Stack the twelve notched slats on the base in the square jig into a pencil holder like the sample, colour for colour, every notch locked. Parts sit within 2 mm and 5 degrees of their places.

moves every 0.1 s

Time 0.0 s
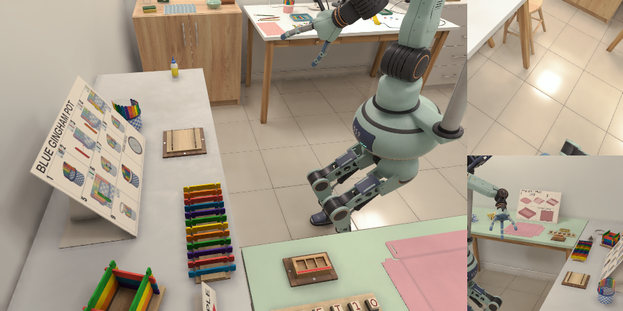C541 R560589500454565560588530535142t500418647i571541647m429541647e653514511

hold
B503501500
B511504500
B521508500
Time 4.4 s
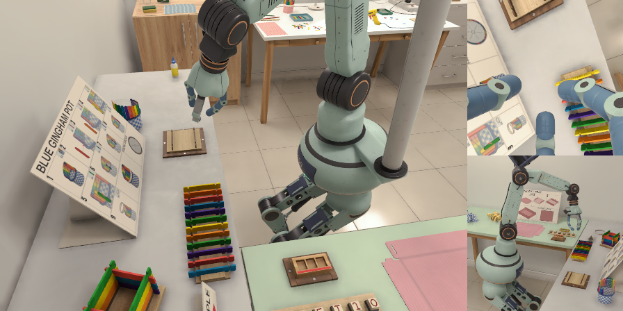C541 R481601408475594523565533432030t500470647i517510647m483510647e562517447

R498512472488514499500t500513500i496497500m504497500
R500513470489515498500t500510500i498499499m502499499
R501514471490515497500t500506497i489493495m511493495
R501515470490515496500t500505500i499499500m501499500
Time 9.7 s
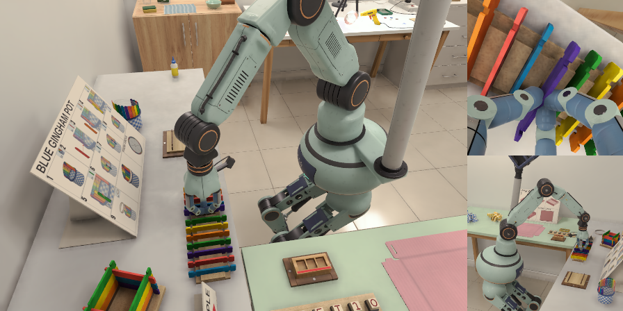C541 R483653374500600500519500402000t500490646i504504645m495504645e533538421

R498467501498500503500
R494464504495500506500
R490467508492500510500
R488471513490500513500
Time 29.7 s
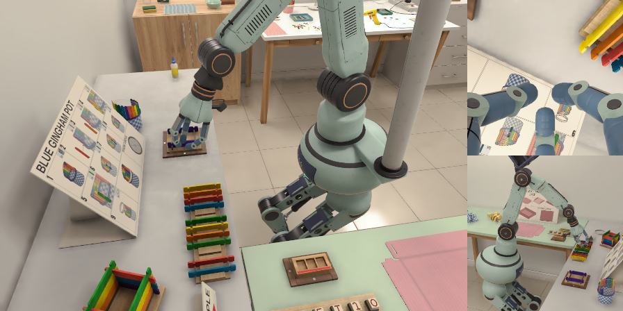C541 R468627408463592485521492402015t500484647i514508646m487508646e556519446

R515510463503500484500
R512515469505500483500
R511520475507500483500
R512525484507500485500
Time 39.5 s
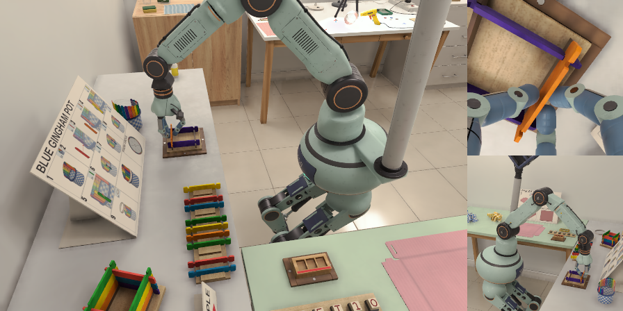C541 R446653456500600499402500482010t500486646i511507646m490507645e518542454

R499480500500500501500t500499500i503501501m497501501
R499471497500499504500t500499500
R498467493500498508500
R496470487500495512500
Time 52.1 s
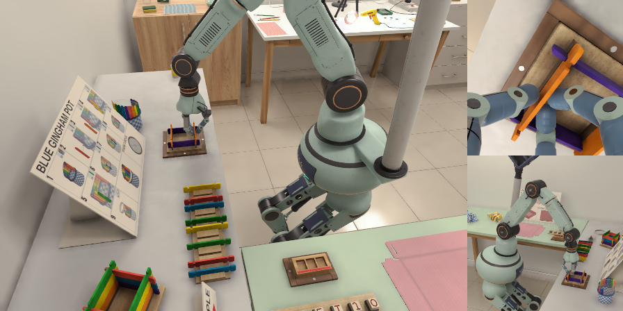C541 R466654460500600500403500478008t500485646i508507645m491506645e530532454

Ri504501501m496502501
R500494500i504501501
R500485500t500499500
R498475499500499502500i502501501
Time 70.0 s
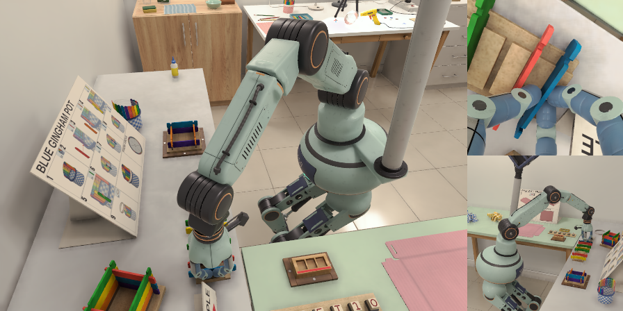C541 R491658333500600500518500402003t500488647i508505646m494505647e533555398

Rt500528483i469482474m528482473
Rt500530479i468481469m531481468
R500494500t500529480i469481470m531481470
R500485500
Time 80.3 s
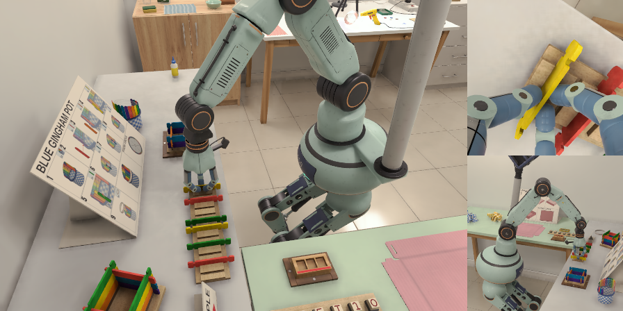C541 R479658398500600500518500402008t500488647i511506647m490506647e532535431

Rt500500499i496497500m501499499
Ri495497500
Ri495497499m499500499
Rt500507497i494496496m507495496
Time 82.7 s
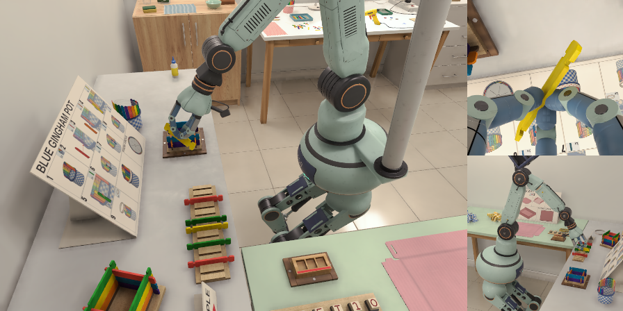C541 R463627422454588487458465416000t500490646i505504645m495504645e557518449

R489500526495518499500
R489500525495518499500
R488500525495518497500
R488501526496518495500
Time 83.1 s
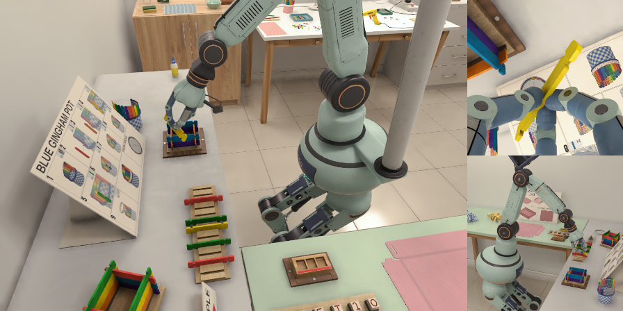C541 R457627433454588492436460434000t500490646i505504645m495504645e555519449

R488502525497517493500
R488501523497516491500
R488503521497515490500
R489504521498514488500
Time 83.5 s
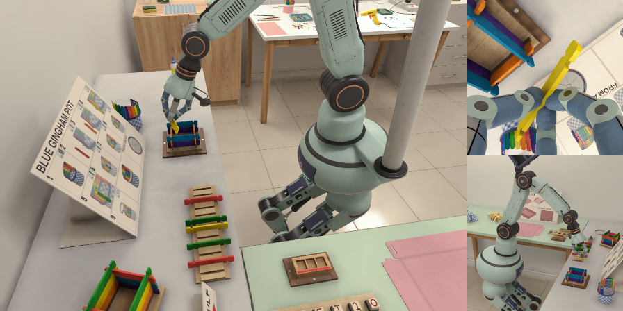C541 R453628444464593497417467454000t500490646i505504645m495504645e547522450

R489505520499513487500
R489507519499513486500
R489509517499512487500
R490511516499510487500
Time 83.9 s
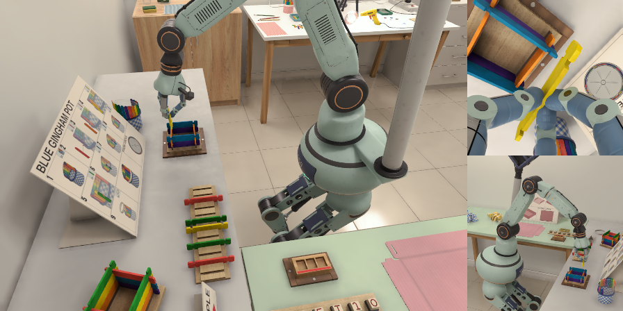C541 R448631452484599500405485472000t500490646i505504645m495504645e535528452

R493513512499508488500
R495516509499506490500
R496518506500504493500
R498518503
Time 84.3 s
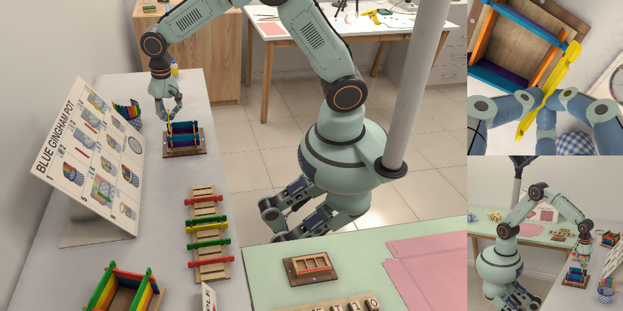C541 R446638456500600500402500481000t500490646i505504645m495504645e524536454

R499513501
R500507500
hold
hold
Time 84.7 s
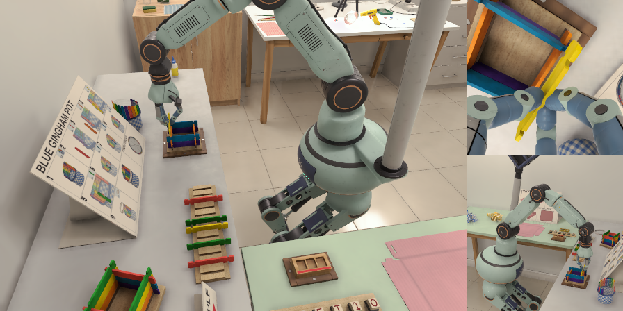C541 R446642456500600500402500481000t500490646i505504645m495504645e523538454

hold
R501502500500501500500
R501505499500502500500
R501506499
R500506500
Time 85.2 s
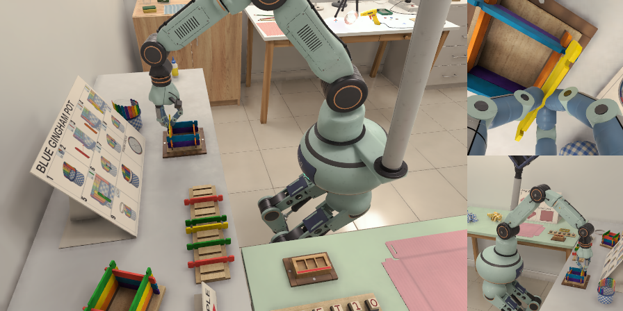C541 R446643456500600500401500483000t500490646i505504645m495504645e522538454

R500506500
R500507500
R500507500
R500507500
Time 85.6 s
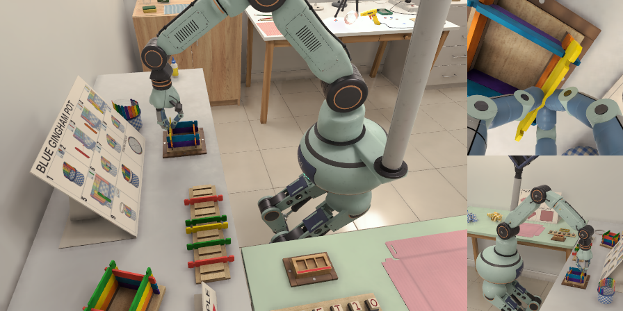C541 R446646456500600500401500483000t500490646i505504645m495504645e521539454

R500504500
hold
hold
Rt500514492i483489487m517489487
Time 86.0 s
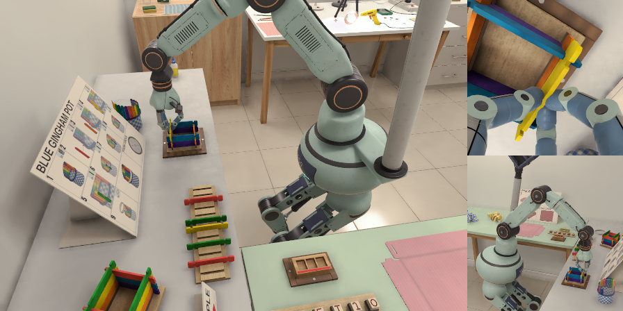C541 R446647456500600500401500483000t500490646i505504645m495504645e521539454

Rt500499500i499500500m501500500
Rt500498500i502501500m498501500
R500501500t500496500i503502500m497502500
Rt500497499i503502499m497502499
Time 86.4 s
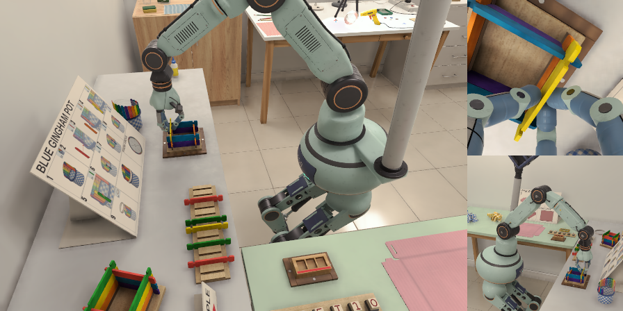C541 R446647456500600500401500483006t500487646i508506646m492506646e521539454

hold
Rt500499500i504502500m497501500
Ri504501501m496501501
R500495500t500499501i504501501
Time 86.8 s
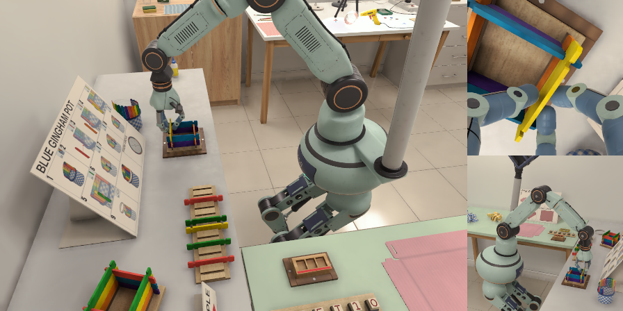C541 R446647456500600500401500483012t500485646i511508646m489507645e521539454

R500486500m497501501
R500478498500499503500
R500475494500498507500
R500476489500496511500
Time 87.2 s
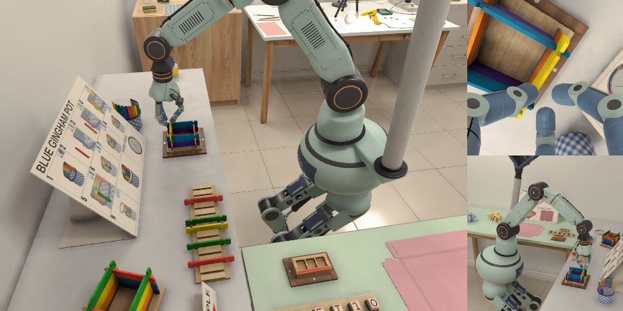C541 R446638454492600500402493481015t500484646i513508646m487508646e526535453

R500480485501493514500
R501485482501492516500
R504488480501491516500
R506490479500491516500
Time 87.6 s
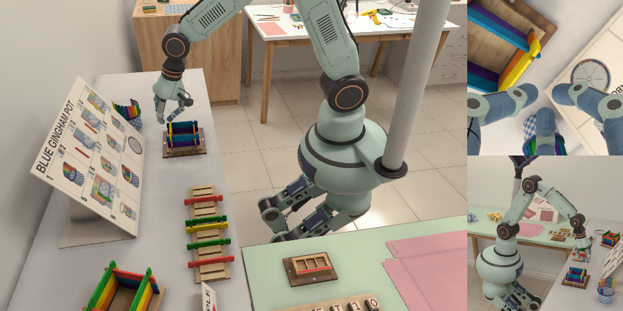C541 R446631446469595499410471469015t500484646i513508646m487508646e538527451

R507492478500490515500
R507494477501490515500
R507495475501489515500
R508495473501488514500
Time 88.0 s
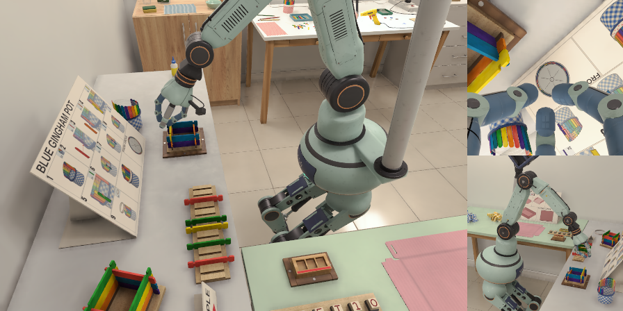C541 R449628436449586494425452455015t500484646i513508646m487508646e548522449

R508496471501488513500
R509498468501487511500
R510499465501486510500
R511500463502485508500
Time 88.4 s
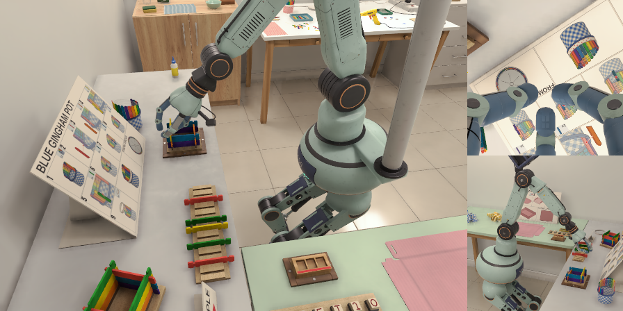C541 R452627422438577484444442441015t500484646i513508646m487508646e553520448

R512500461503484505500
R514500458504483503500
R515501458504483502500
R516501458504483502500
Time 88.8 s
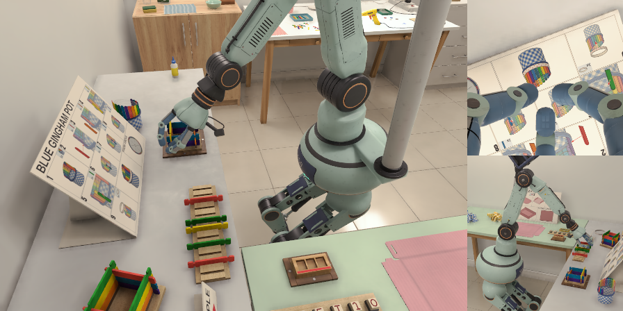C541 R458627405440575474463445425015t500484646i513508646m487508646e554520446

R517501460504484502500
R518501460505483501500
R518501462506484499500
R518501464507485496500
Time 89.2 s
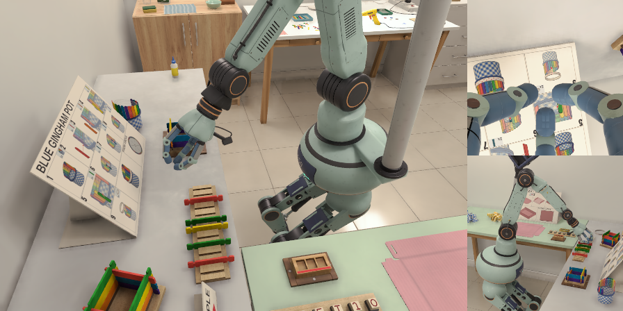C541 R466627388446578467483452414015t500484646i513508646m487508646e554520444

R517502466508485494500
R516503469509486492500
R515504472510487491500
R513506475511488491500
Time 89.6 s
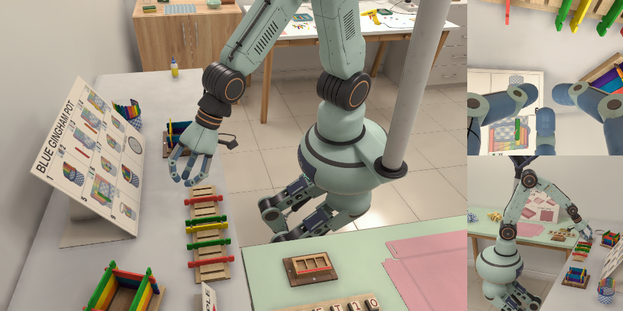C541 R473629376463588470496466406015t500484646i513508646m487508646e551522439

R512507477511489491500
R511508479511490490500
R511509480511490489500
R511511482511491489500
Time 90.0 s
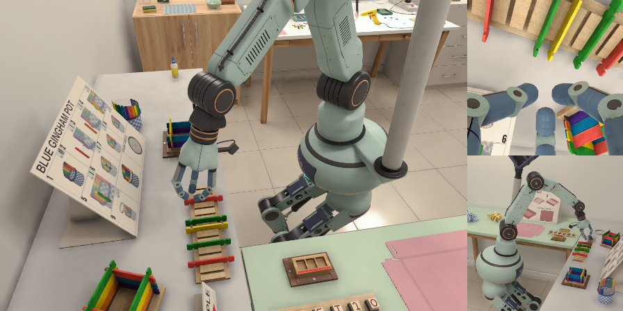C541 R478633367481596481507482402015t500484646i513508646m487508646e545526431

R512514484512491490500
R512517488512492490500
R512520492510494491500
R510523494508495492500
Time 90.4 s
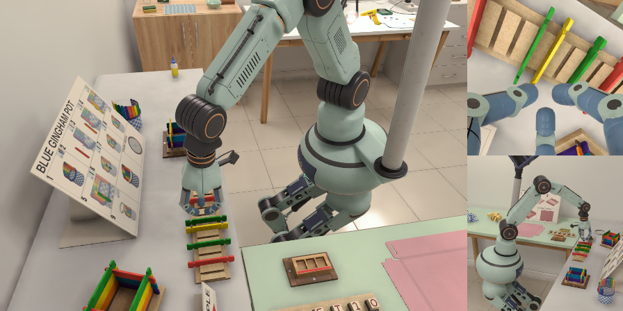C541 R484641363496600496517497401015t500484646i513508646m487508646e539534421

R506526497505497494500
R503525499503499497500
R501521500
R500514500
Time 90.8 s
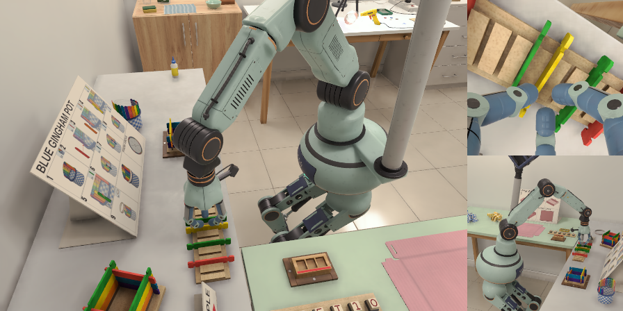C541 R486651362500600501518501402015t500484646i513508646m487508646e534540416

R500507500
R500501500
hold
hold
R500505500
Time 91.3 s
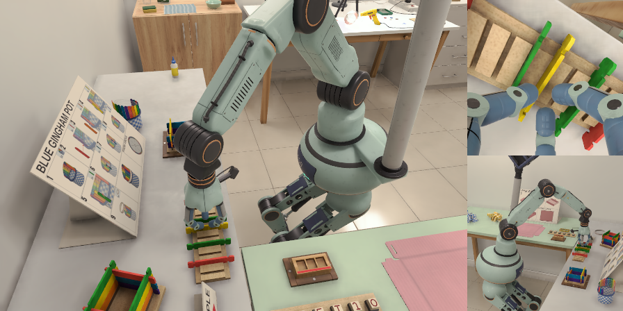C541 R486652362500600500518500402015t500484646i513508646m487508646e534540415

R500509501
R500511501
R501510500
R501508500
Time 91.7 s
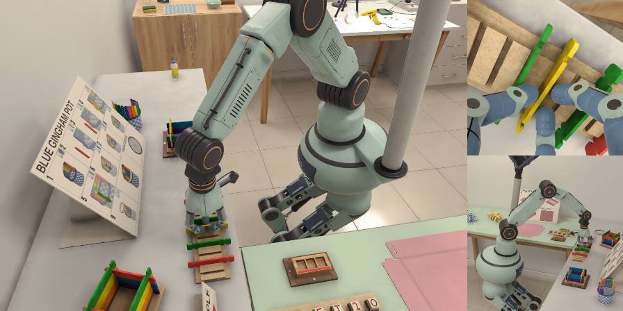C541 R486656362500600500518500402015t500484646i513508646m487508646e533542414

R500506500
R500504500
R500501500
hold
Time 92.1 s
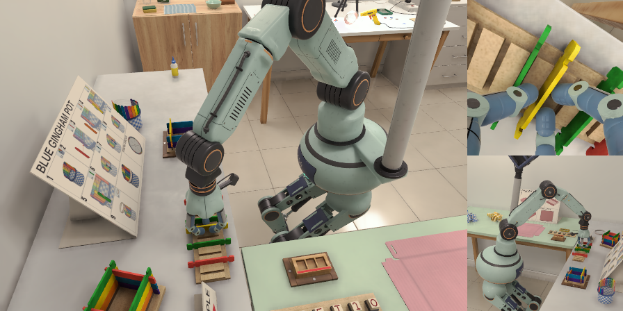C541 R486658362500600500518500402015t500484646i513508646m487508646e532543414

hold
Rt500505500i496498500m503498500
hold
Ri496498500m503498500
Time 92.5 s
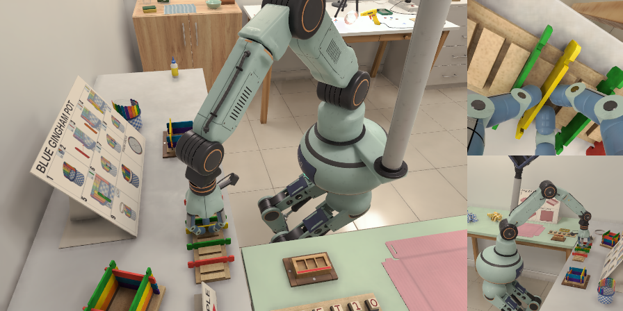C541 R486658362500600500518500402009t500488647i511507647m489507646e532543414

Rt500505500i496497500m504497500
Rt500499500i496497500
Rt500499500i500499500m504497500
Rm505497499
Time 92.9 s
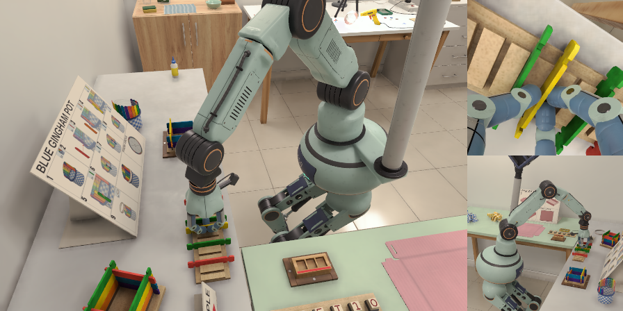C541 R486658362500600500518500402006t500487647i508505647m492505647e532543414

Rm505497500
Rt500507497i492495496m506496496
Rt500518490i479488486m518488486
Rt500527482i468482473m528482472
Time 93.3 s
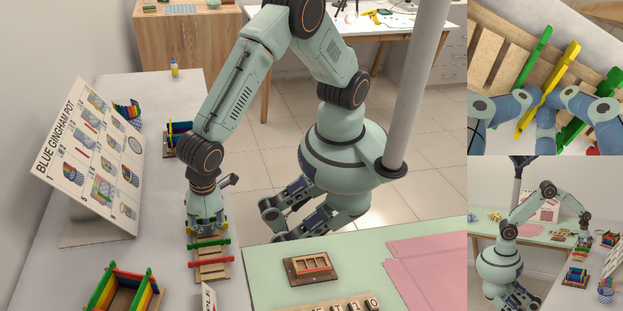C541 R486658362500600500518500402000t500489646i506504646m495504646e532543414

Rt500528480i468481469m531481469
R500498500t500527481
R500490500t500527482i469482470m530482470
R500479501
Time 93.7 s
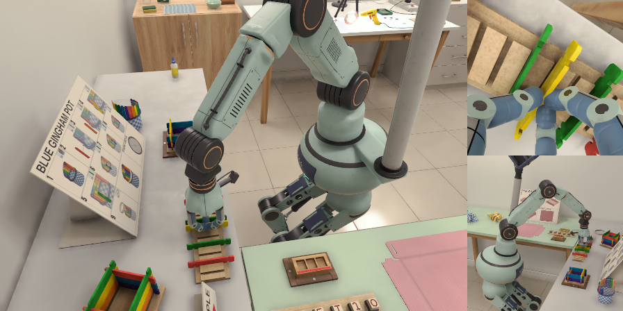C541 R486654362500600500518500402000t500490645i505504645m496504645e533542414

R499469503498501502500
R499464506495502505500
R498465512492504507500
R497470518489507509500
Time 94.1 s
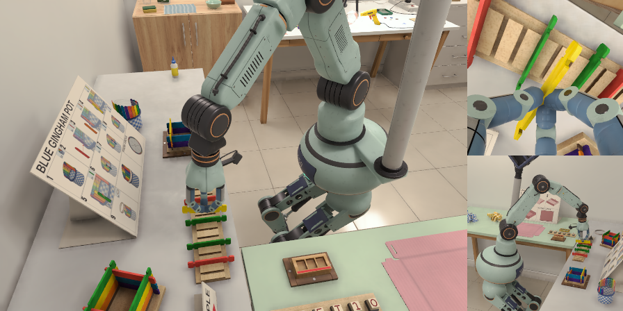C541 R485640366491599491514492401000t500490645i505504645m496504645e540532423

R496476522488509510500
R496481524488509511500
R495485525488509511500
R494487525488510510500
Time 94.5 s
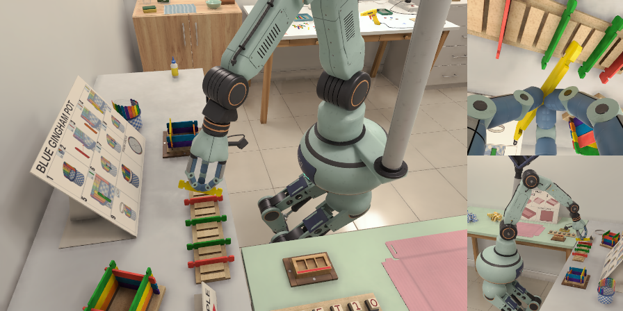C541 R482632376473593475503475403000t500490645i505504645m496504645e550523437

R493490526489511510500
R493492528489512510500
R492493530490513509500
R491495530491513508500
